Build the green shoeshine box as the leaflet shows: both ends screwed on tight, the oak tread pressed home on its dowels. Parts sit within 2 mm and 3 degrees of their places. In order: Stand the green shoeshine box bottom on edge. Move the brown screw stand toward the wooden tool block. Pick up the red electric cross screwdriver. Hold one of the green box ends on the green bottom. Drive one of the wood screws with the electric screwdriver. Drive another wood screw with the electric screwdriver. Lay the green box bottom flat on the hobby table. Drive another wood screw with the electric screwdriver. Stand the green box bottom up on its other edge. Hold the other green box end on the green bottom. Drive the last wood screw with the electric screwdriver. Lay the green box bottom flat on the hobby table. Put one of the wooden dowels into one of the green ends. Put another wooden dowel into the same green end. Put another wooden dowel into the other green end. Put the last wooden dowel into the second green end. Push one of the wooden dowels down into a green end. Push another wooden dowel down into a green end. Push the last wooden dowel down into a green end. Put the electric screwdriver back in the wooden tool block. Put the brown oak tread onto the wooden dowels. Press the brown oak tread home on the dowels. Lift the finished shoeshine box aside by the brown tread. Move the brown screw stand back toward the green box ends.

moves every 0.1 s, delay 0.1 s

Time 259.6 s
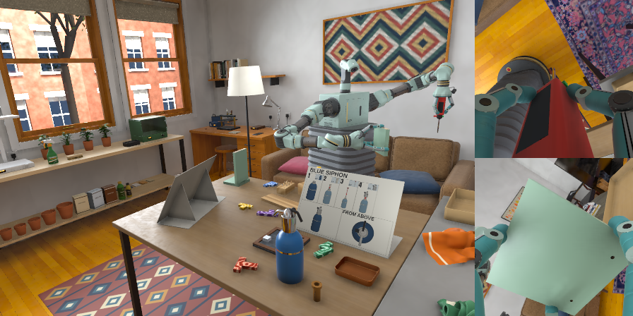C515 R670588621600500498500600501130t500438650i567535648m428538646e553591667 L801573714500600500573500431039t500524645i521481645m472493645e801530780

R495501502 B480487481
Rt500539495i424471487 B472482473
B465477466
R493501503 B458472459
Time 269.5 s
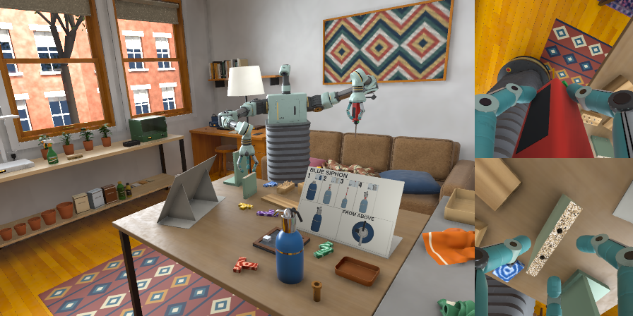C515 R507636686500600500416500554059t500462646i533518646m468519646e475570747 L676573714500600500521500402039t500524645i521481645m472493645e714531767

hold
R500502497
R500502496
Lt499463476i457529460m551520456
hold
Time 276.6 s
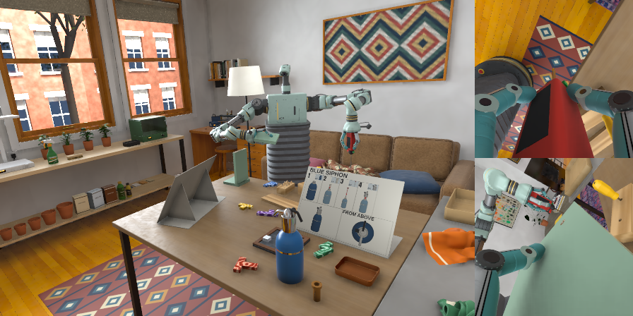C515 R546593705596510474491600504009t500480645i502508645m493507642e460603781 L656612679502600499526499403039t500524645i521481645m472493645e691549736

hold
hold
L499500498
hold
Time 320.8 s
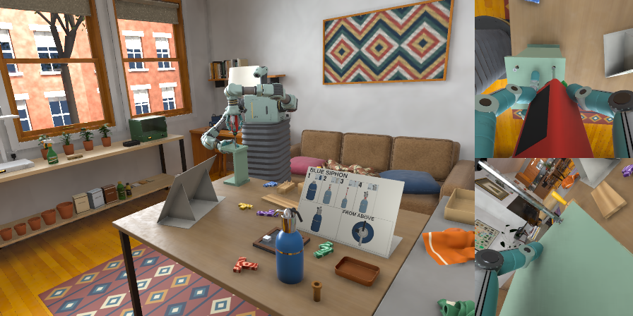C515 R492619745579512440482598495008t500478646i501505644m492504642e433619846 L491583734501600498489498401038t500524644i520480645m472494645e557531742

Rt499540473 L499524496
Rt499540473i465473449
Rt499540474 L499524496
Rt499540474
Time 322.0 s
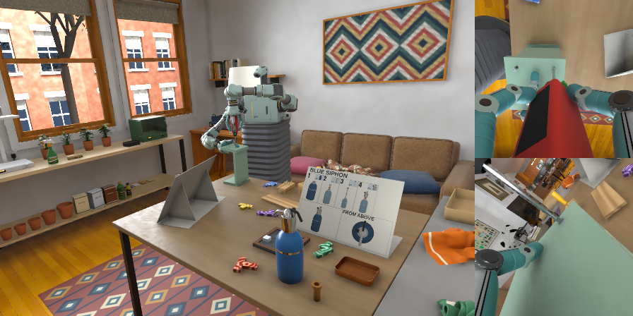C515 R492619745579511440482598495008t500478646i501505644m492504642e433619846 L491583734501600498489498401038t500524644i520480645m471494645e557532742

Rt499540474
Rt499540474 L498523496
Rt499540474 L498523496
Rt499540474
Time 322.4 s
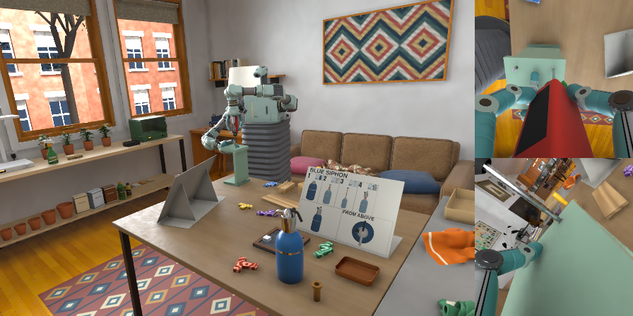C515 R492620745579510440483598495008t500478646i501505644m492504642e433620846 L491584734501600498489498401038t500524644i520480645m471494645e557532742

Rt499540474
Rt499540474
Rt499540474 L499523496
Rt499540474 L499524496
Rt499540474
Rt499540474i464474447
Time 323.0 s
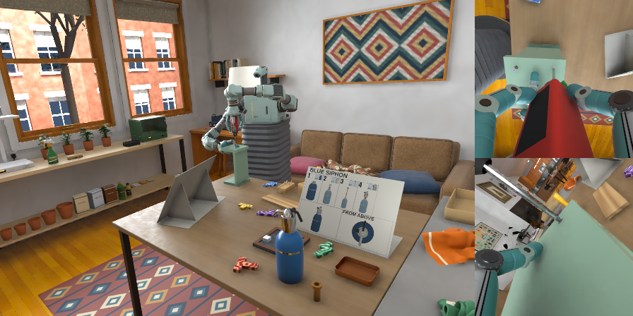C515 R492620745579509440484599494008t500478646i501505644m492504642e434621846 L491584734501600498489498401038t500524644i520480645m471495645e557532742

Rt499540474
Rt499540474 L498525496
Rt499540474
Rt499540474
Rt499540474
Rt499540474
Rt499540475
Rt499540475
Rt499540474
Rt499540474 L498523496
Rt499540474 L498520496
Rt499540474i464474446 L498514496
Rt499540474 L498506496
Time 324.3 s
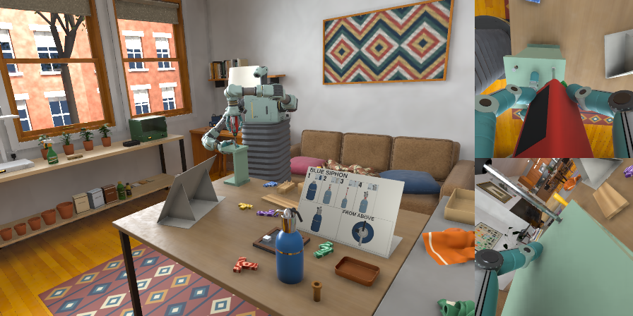C515 R492620745579509439485599494008t500478646i501505644m492504642e434621846 L491584734501600498489498401038t500524644i520480645m471495644e557532742

Rt499540474 L498498497
Rt499540474 L499489497
Rt499540474 L499481498
Rt499540474 L499474498
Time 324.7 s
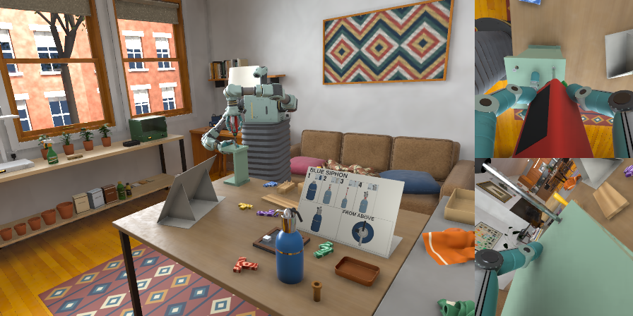C515 R492620745579509440484599494008t500478646i501505644m492504642e433620846 L491582734503600499487499401038t500524644i520480645m471495645e556529743

Rt499540474 L500473500
Rt499540475 L505479505
Rt499540475 L510485511500501500500
Rt499540475 L517492518
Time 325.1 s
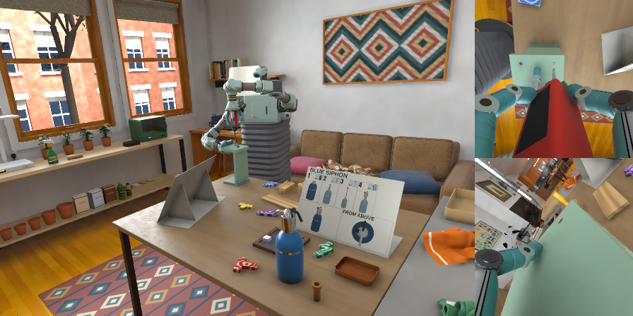C515 R492620745580510440484599494008t500478646i501505644m492504642e433620846 L491574735502600498486499401038t500524644i520480645m471495645e558524745

Rt499540475 L521496524
Rt499540475 L524499527500501500500
Rt499540475 L524501527
Rt499540474 L520502523501501500500
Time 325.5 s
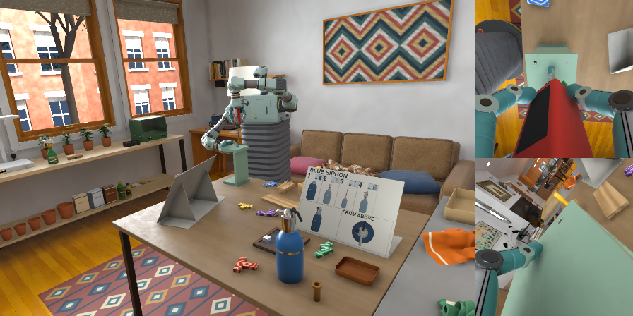C515 R492620745580510440484599494008t500478646i501505644m492504642e433620846 L498572743502600498485498401038t500524644i520480645m471495645e566523742

Rt499540474i464474445 L515502516501501500500
Rt499540474 L508502509
Rt499540474
Rt499540474
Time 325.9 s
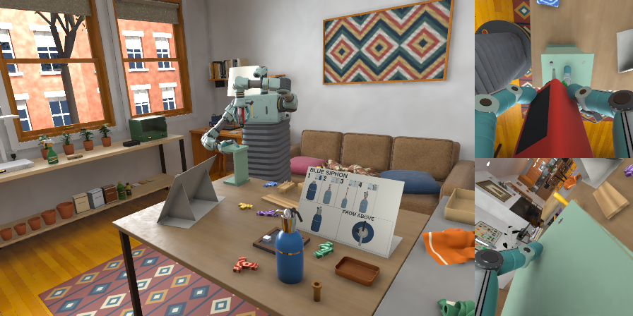C515 R492620745580510440484599494008t500478646i501505644m492504642e433620846 L503573749501600498484498401038t500524644i520480645m471495645e570523741

Rt499540475
Rt499540475
Rt499540475
Rt499540475 Li458531460m550519459
Rt499540475
Rt499540475 L499501499
Rt499540475
Rt499540475
Rt499540475
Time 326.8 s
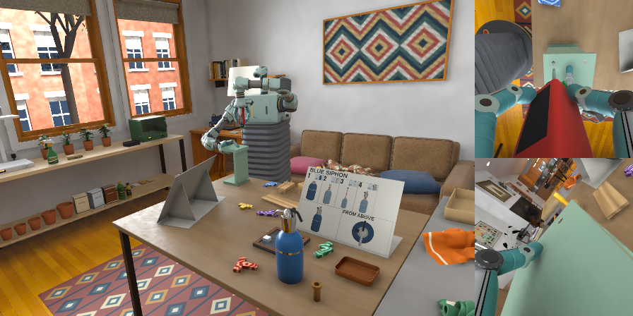C515 R492620745580510440484599494008t500477646i501505644m492504642e433620846 L503573750502600498484498401038t500524644i520480645m471495645e570523741

Rt499540475
Rt499540475
Rt499540475
Rt499539475 L500503498500500499500
Rt499539475i463474444 L501508497
Rt499539475 L501511497
Rt499539475 L500512497501500499500
Rt499539475 L500509497
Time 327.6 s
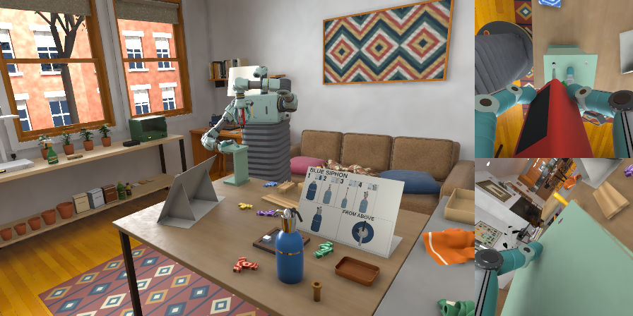C515 R492620745580510440484599494008t500477646i501505644m492504642e433620846 L503575750503600498484499401038t500524644i520480645m471495645e570524740

Rt499539475
Rt499539475 L499503498
Rt499539475
Rt499539475
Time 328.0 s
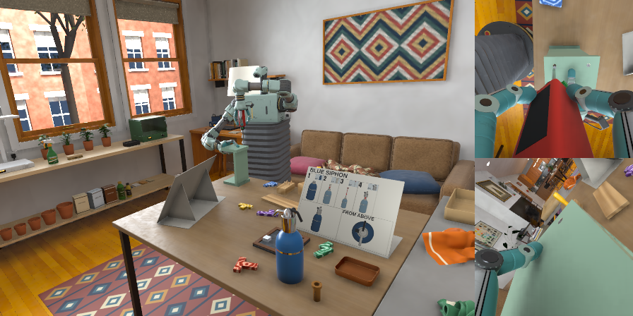C515 R492620745580510440484599494008t500477646i501505644m492504642e433620846 L504577749503600499484499401038t500524644i520480645m471495645e569525740

Rt499539475
Rt499539475
Rt499539475 L499503498
Rt499539475 L499506498
Rt499539475 L500509498
Rt499539475i463474443 L500510498
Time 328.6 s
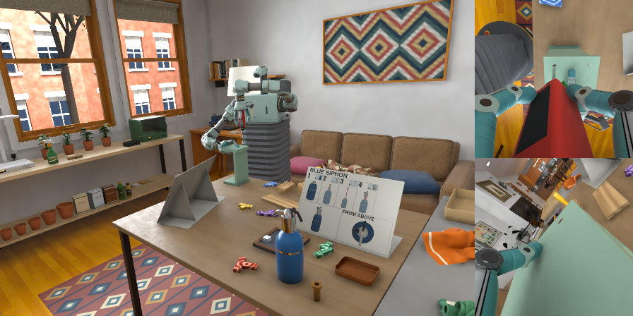C515 R492620745579510440484599494008t500477646i501505644m492504642e433620846 L503578750503600499484499401038t500524644i520480645m471495645e569526740

Rt499539475 L500510498
Rt499539475 L500512498
Rt499539475 L500514498
Rt499539475 L500517497
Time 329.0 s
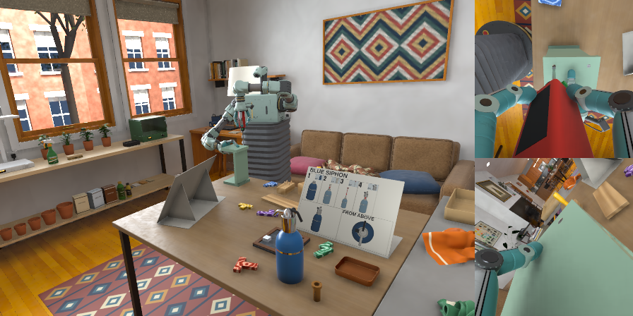C515 R492620745579509440484599494008t500477646i501505644m492504642e434620847 L503580750503600498484499401038t500524644i520480645m471495644e570527739

Rt499539475 L500518497
Rt499539475 L500519497
Rt499539475 L500520497
Rt499539475 L500520496
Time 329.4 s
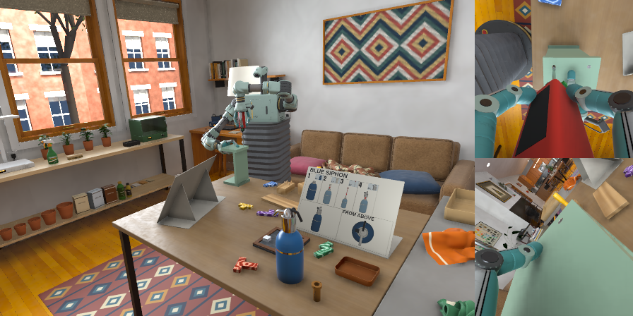C515 R492620745579509440484599494008t500477646i501505644m492504642e434620847 L503580750502600498485498401038t500524644i520480645m471495644e570528739

Rt499539476 L500521496
Rt499539476 L500521496
Rt499539476
Rt499539475 L500521496
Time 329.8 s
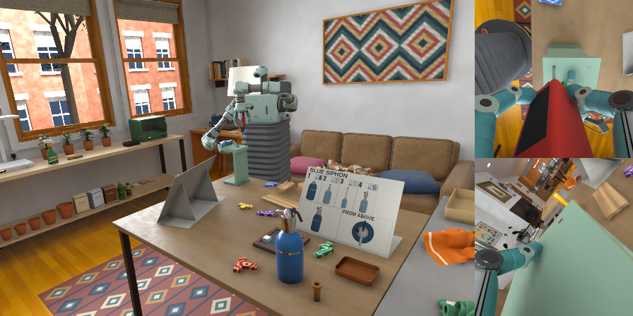C515 R492620745579509440484599494008t500477646i501505644m492504642e434620847 L503580750502600498485499401038t500524644i520480645m471495644e569528739

Rt499539475 L500521496
Rt499539475 L500522497
Rt499539475i463474442
Rt499539475
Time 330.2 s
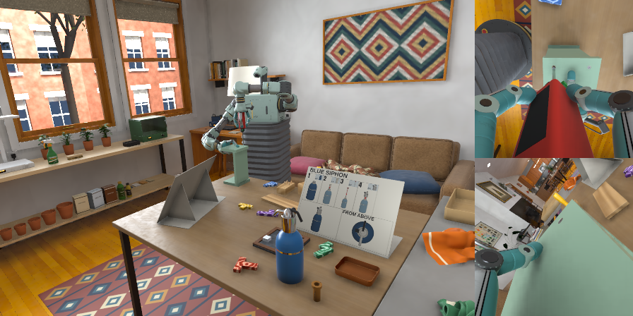C515 R492620745579509440484599494008t500477646i501505644m492504642e434620847 L503581750502600498486499401038t500524644i520480645m471495644e569528739

Rt499539475
Rt499539475 L501521496
Rt499539475 L501521496
Rt499539476 L501522496
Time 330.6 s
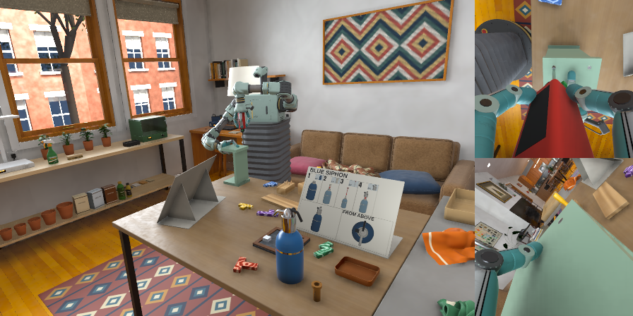C515 R492620745579509440484599494008t500477646i501505644m492504642e434620847 L503581750502600498486499401038t500524644i520480645m471495644e569528739

Rt499539476
Rt499539476
Rt499539476 L500521497
Rt499539476 L500521497
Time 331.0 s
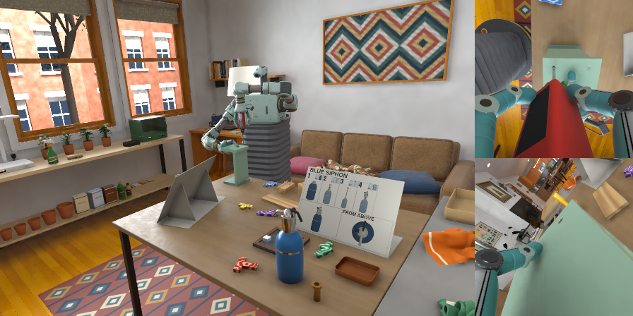C515 R492620745579509440484599494008t500477646i501505644m492504642e434620847 L503581750502600498486499401038t500524644i520480645m471495644e569528739

Rt499539476 L500521497
Rt499539476 L500522497
Rt499539476
Rt499539476
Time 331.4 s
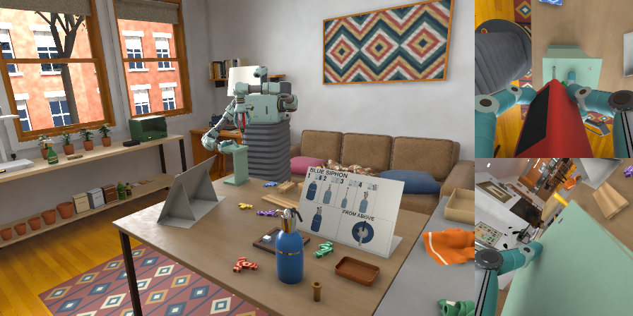C515 R492620745579509440484599494008t500477646i501505644m492504642e434620847 L503582750502600498486499401038t500524644i520480645m471495644e569529739

Rt499539476
Rt499539476
Rt499539476 L501522496
Rt499539475i463474441
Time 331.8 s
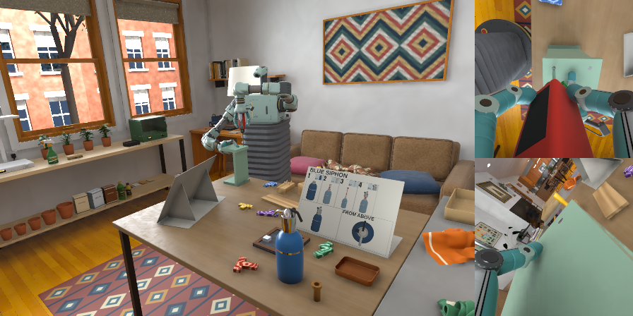C515 R492620745579509440484599494008t500477646i501505644m492504642e434620847 L503582750502600498486499401038t500524644i520480645m471495644e569529739

Rt499539475
Rt499539476 L500522497
Rt499539476
Rt499539476
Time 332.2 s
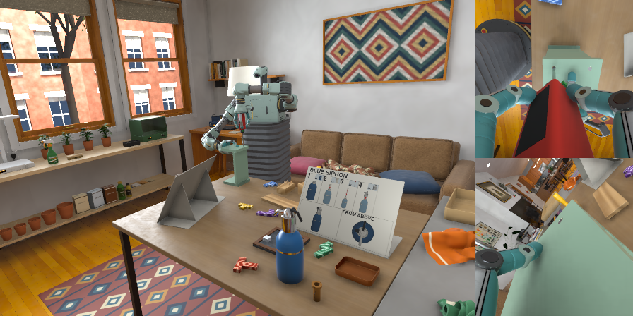C515 R492620745579509440484599494008t500477646i501505644m492504642e434620847 L503582750502600498486499401038t500524644i519480645m471495644e569529739

Rt499539476
Rt499539476 L500522496
Rt499539476
Rt499539476
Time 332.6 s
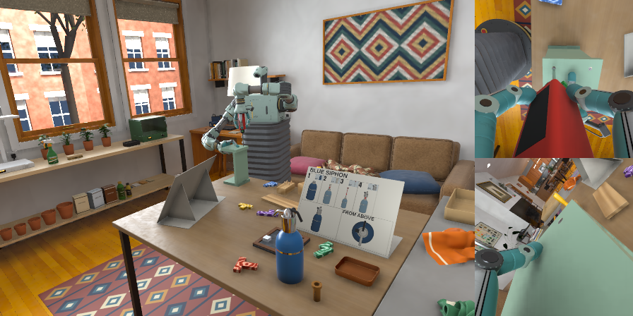C515 R492620745579509440484599494008t500477646i501505644m492504642e434620847 L503583750502600498486499401038t500524644i519480645m471495644e569529739

Rt499539476
Rt499539476 L501522497
Rt499539476
Rt499539476
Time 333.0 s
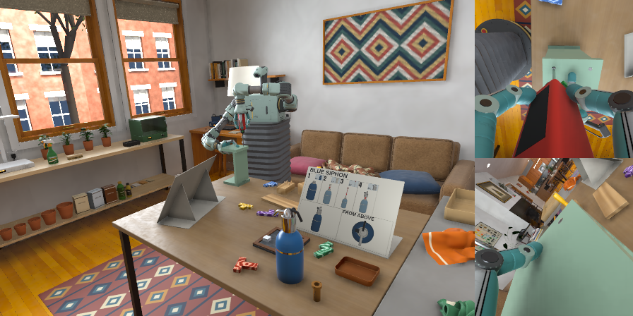C515 R492620745579509440484599494008t500477646i501505644m492504642e434620847 L503583750502600498486499401038t500524644i519480644m471495644e569530738

Rt499539476
Rt499539476
Rt499539476
Rt499539476
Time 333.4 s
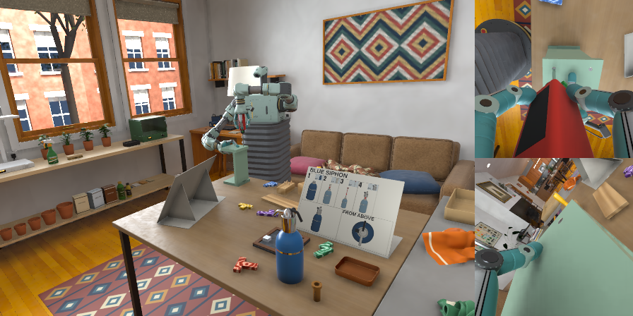C515 R492620745579509440484599494008t500477646i501505644m492504642e434620847 L503583750502600498486499401038t500524644i519480644m471496644e569530738

Rt499539476i463474440
Rt499539476
Rt499539476
Rt499539476 L500520496
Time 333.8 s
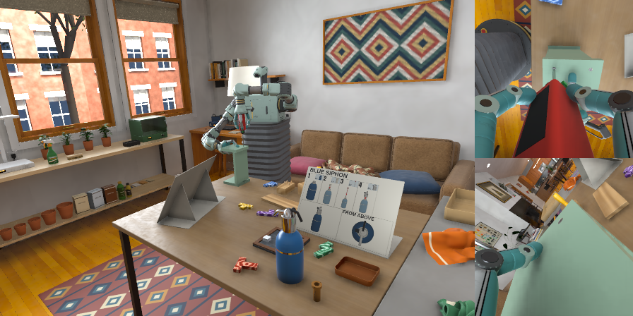C515 R492620745579509440484599494008t500477646i501505644m492504642e434620847 L503583750502600498486499401038t500524644i519480644m471496644e569530738

Rt499539476 L500521496
Rt499539476
Rt499539476 L500521497
Rt499539476 L500522497
